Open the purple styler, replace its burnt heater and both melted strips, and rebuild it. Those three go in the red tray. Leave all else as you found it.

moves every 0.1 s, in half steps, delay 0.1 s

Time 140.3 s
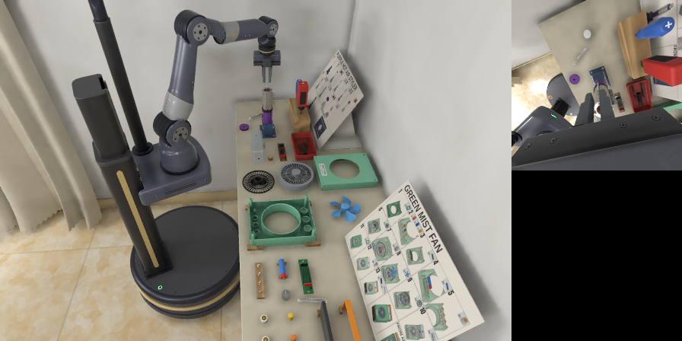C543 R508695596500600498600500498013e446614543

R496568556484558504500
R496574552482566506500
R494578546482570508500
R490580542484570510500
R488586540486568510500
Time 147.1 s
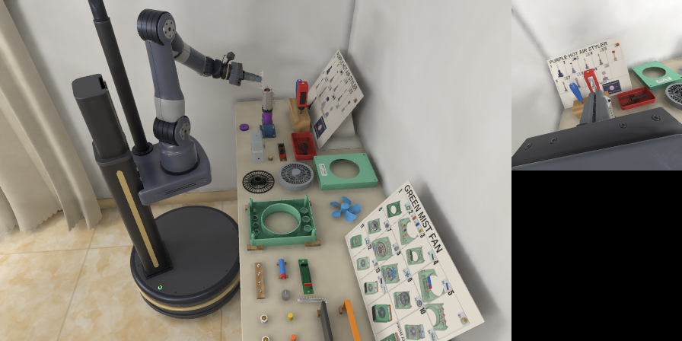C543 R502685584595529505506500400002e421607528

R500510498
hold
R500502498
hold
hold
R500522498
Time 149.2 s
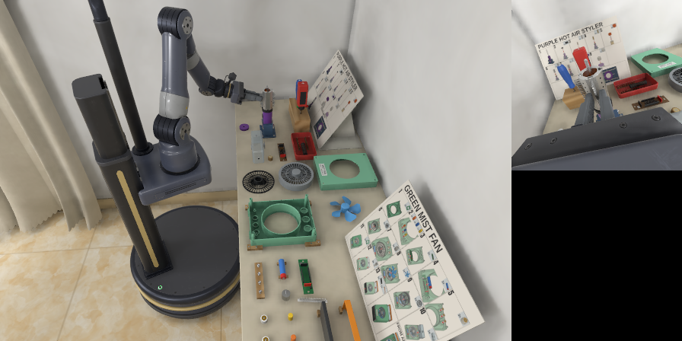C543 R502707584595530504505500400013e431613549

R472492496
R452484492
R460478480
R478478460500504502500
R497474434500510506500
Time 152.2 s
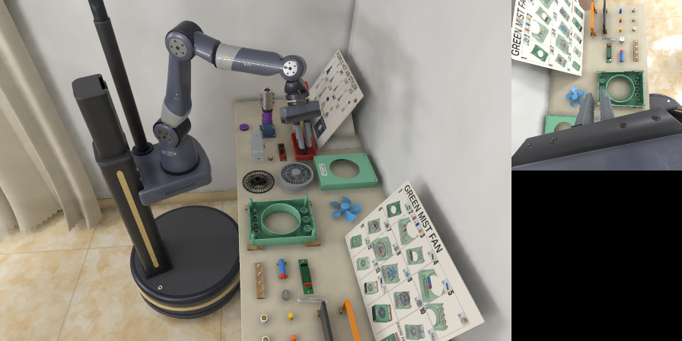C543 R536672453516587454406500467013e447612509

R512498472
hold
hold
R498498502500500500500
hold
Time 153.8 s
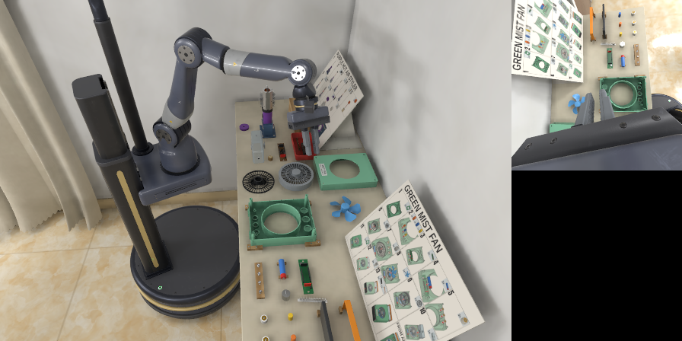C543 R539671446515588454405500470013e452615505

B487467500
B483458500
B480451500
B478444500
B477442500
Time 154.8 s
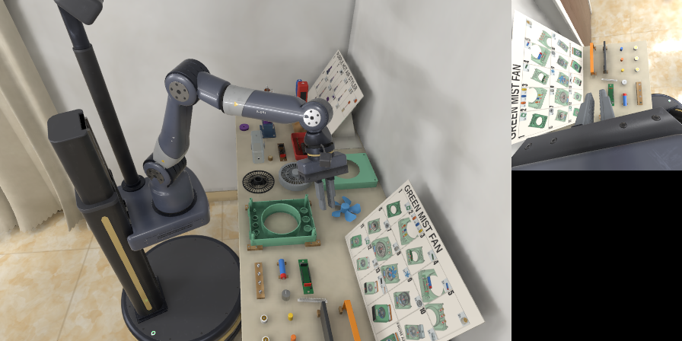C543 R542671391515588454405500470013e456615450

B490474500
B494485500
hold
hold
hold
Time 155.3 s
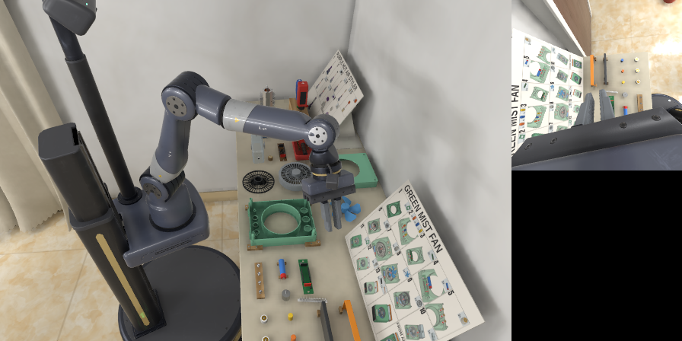C543 R543671378515588455405500470013e456614437

hold
hold
hold
R504496498502498500500
R508498496504492502500
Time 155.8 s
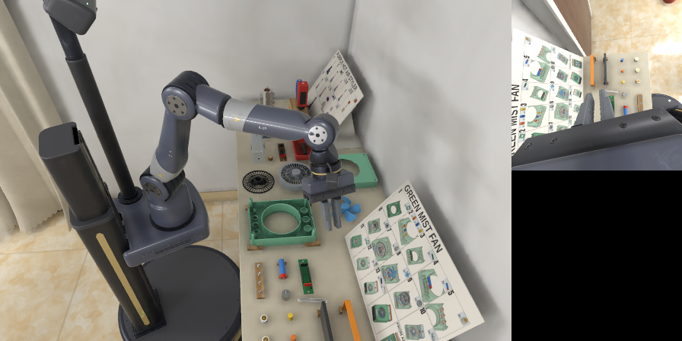C543 R543671378515588455405500469013e456615437

R514526494508484504500
R518560492514474506500
R520580494522460510500
R520590496528448516500
R516588498528442520500
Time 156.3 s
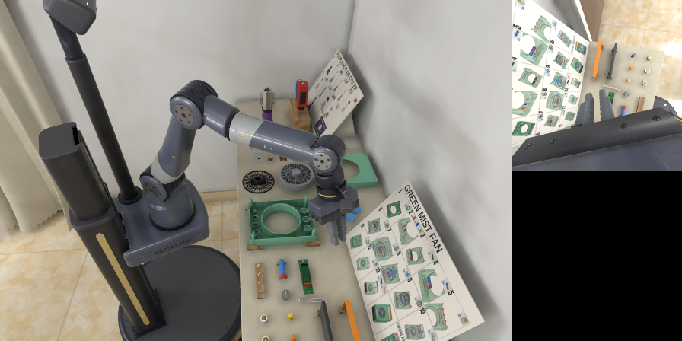C543 R548685376517594472416499446013e462618432

R510582498526440524500
R506580498524438528500
R506578498520440528500
R502582496516438532500
R500584494512440534500
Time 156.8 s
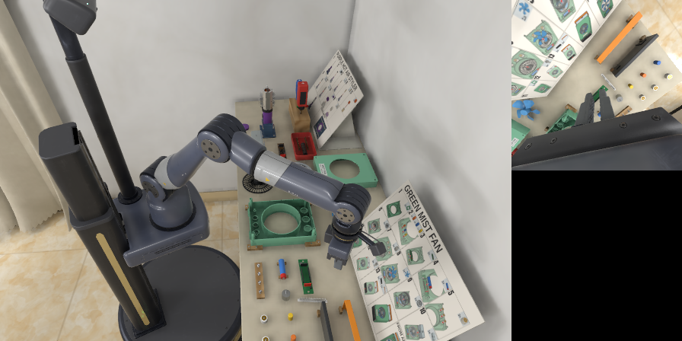C543 R551708375499600500459500409013e477633419

R498592492508442534500
R496590490504452528500
R494580492502464520500
R492564494500478512500
R492532498498490506500
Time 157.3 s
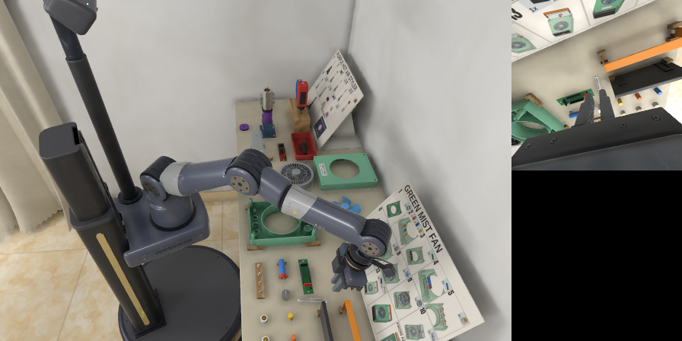C543 R550732373472596500503501400013e493656413

hold
hold
R498498500
R496502500
R480516500500508500500
R464530502500514500500
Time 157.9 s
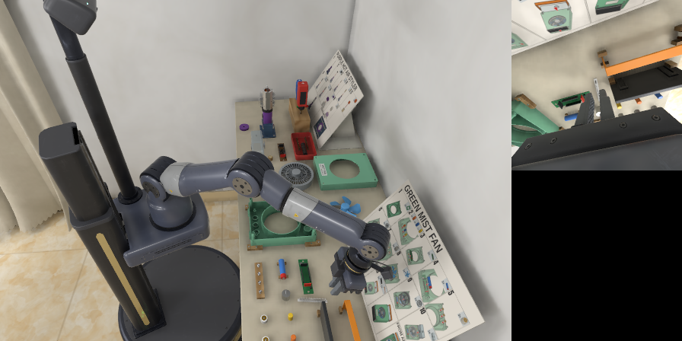C543 R549735373471596498506500400013e494658413

R456536502500514498500
R458536504500514498500
R468536502
R482534502
R490530502
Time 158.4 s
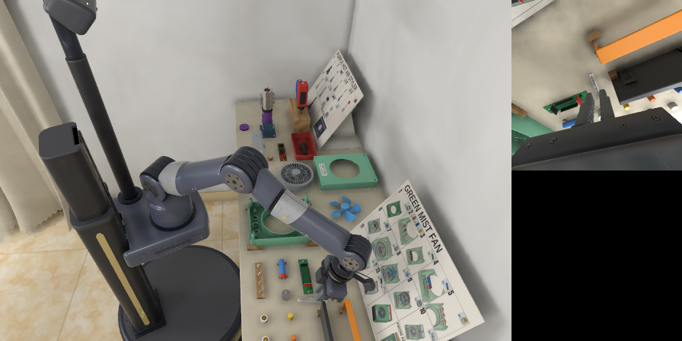C543 R540745373471596502494500400013e490653411

R490524502
R494512502
hold
hold
hold
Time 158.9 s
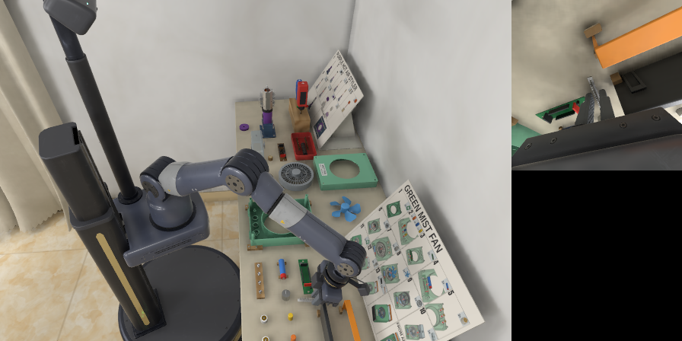C543 R538751373471596502494500400013e491654411

R498498500500500500487
hold
hold
hold
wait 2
R500454500
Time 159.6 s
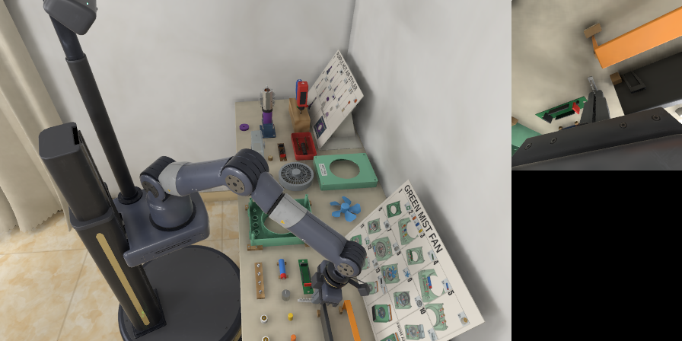C543 R538750373471596502494500400002e491654411

R500412500
R498402502
R498418502
R498430502
R498444500
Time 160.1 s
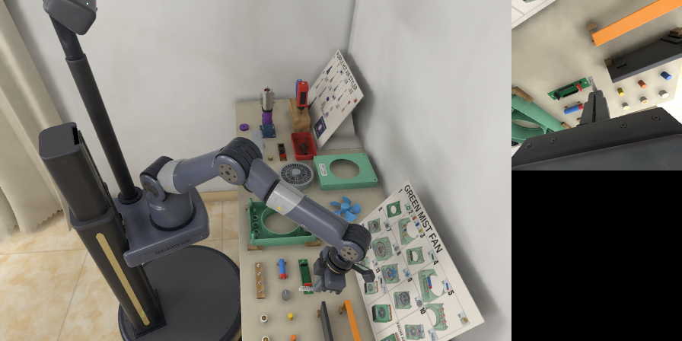C543 R538732373471596502494500400002e486646413

R498470500
hold
hold
hold
hold
B502506500
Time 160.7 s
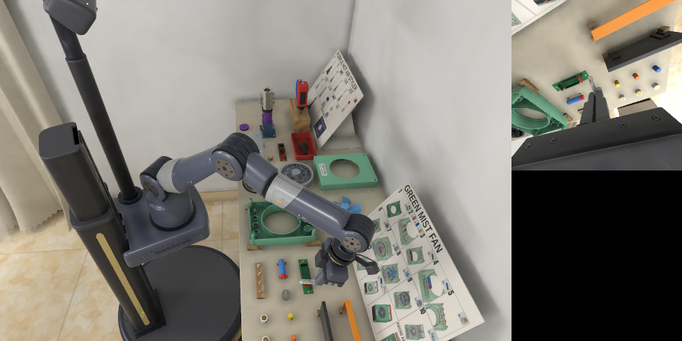C543 R538724373471596502494500400002e485644414

B507516500
B512528500
B516539500
B519547500
B522553500
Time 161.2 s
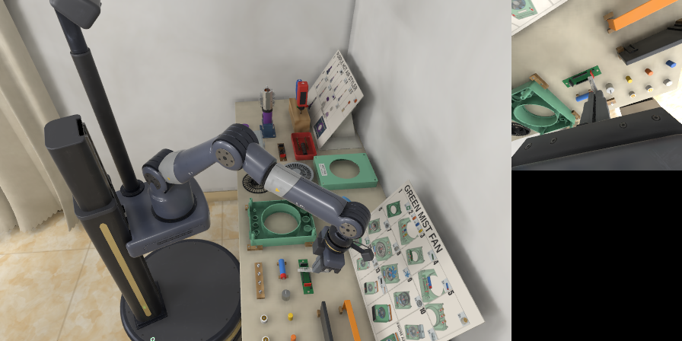C543 R537724385471596502494500400002e484644426

B523556500
B523557500
B523556500
B522554500
B520549500
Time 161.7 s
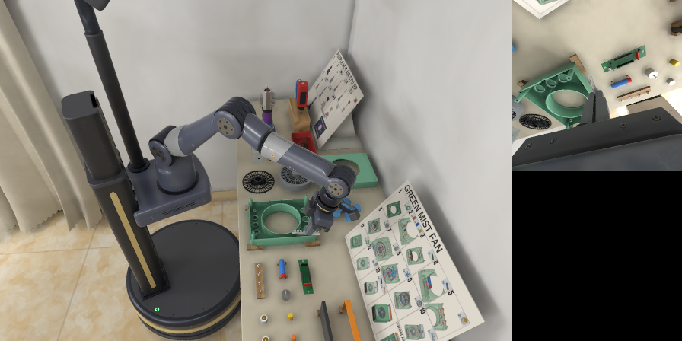C543 R535724418471596502494500400002e483644459

R498498500 B517541500
B513532500
B508520501
B504508501
hold
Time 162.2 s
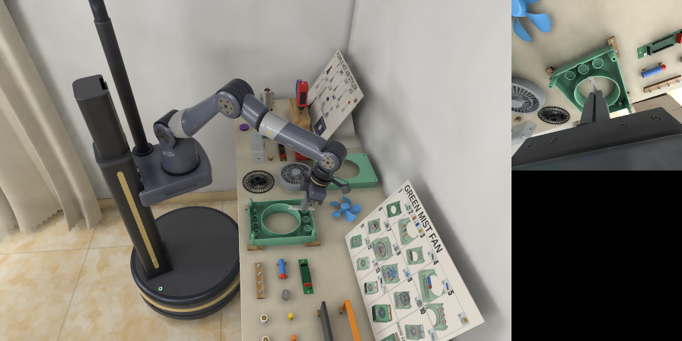C543 R534724441471596502494500400002e481644481

hold
hold
hold
R496478518500496496500
R492458538500492492500
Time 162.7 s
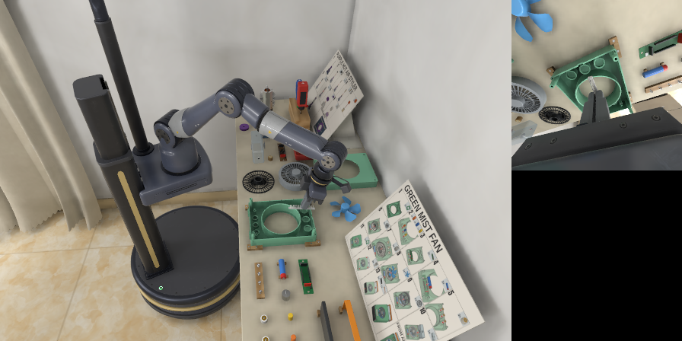C543 R534724441471596502494500400002e482644481

R487448562500486486500
R485450580500480482500
R485454590502474476500
R485458594504470472500
R485460596508466468500
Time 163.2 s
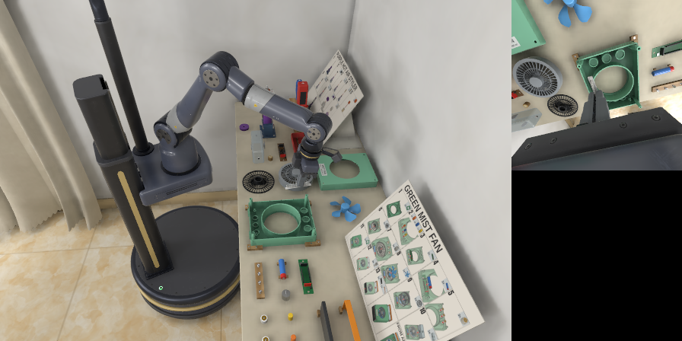C543 R532712459486599499511500401002e468626495

R487460600510462464500
R487464600514460464500
R487464604518456462500
R487464604524454462500
R487466606526454462500
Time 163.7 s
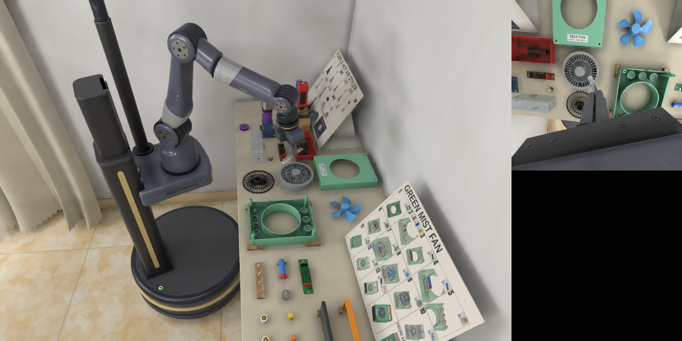C543 R528702486518598510547500412002e445611509

R485466608530452464500
R481464610534450466500
R481466608538452470500
R479466610540452474500
R477464612540450478500
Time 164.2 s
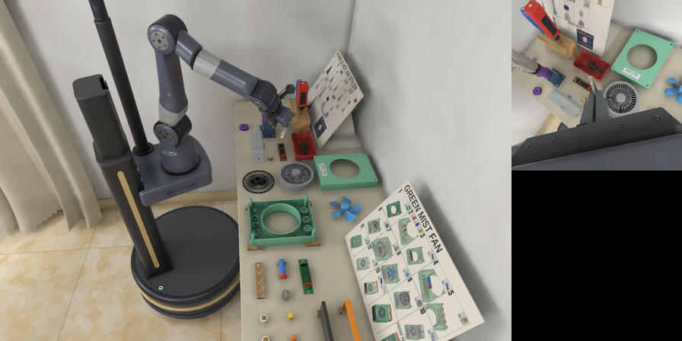C543 R523693516535580548581500441002e432608514

R475466610540454482500
R475470608540458488500
R473470608540458490500
R473474606536462494500
R473478606532466496500
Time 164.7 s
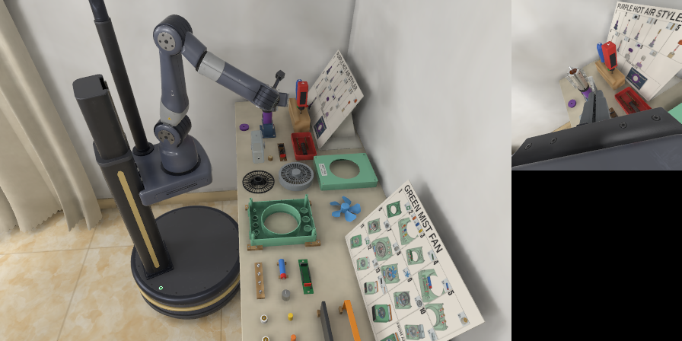C543 R516685547518552584598500479002e437608515

R473484604528472498500
R475490600524476500500
R481502580516484500500
R488512556510490502500
R494508528
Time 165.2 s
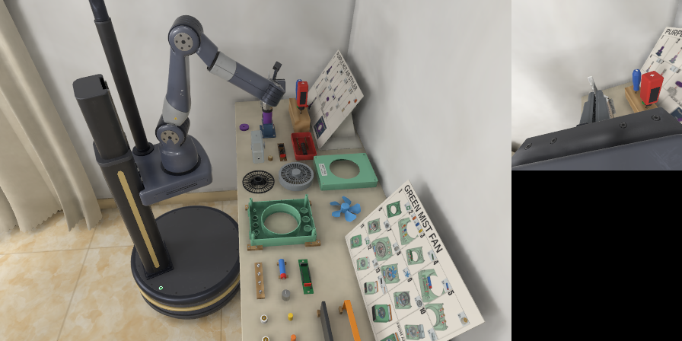C543 R509682574497531595600499503002e445611519

R500502508502498500500
hold
hold
hold
hold
R498502498
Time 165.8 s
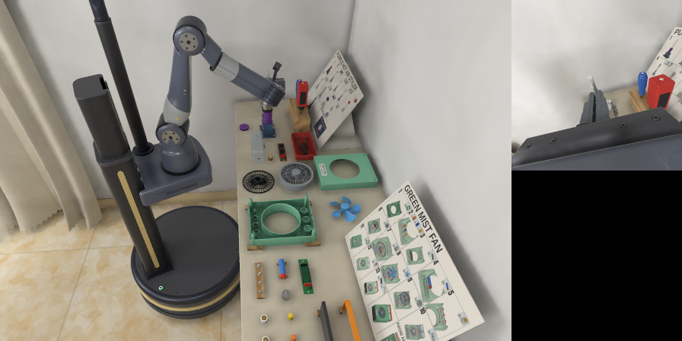C543 R509683578495529596600500506002e448611520

R498506498
R500508498
R500508496500498500500
R500510496
R500510498
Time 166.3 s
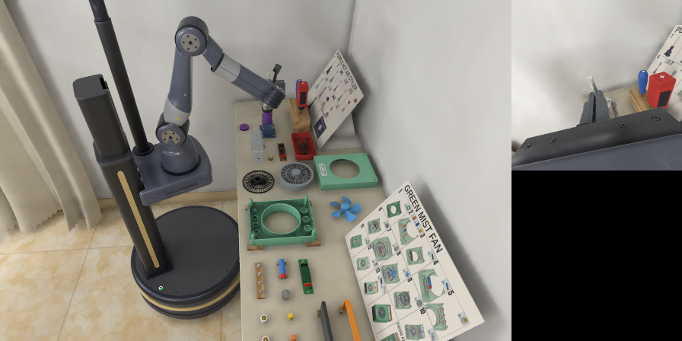C543 R509685577494529596600500506002e449612520

R498510500
R498510500
R500508500
hold
hold
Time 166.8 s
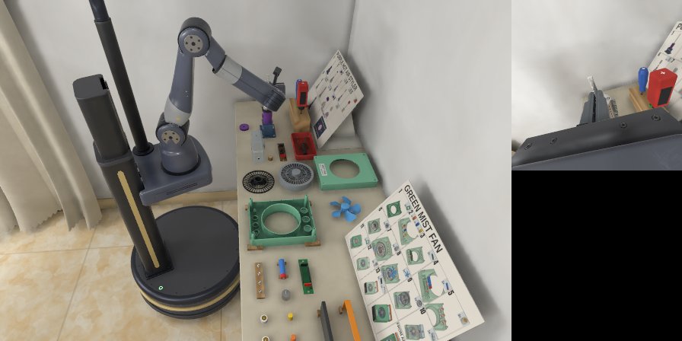C543 R509688577494529596600500507002e451613520

hold
R498522498
R498544498
R500552498
R500552500498500500500
R500552500
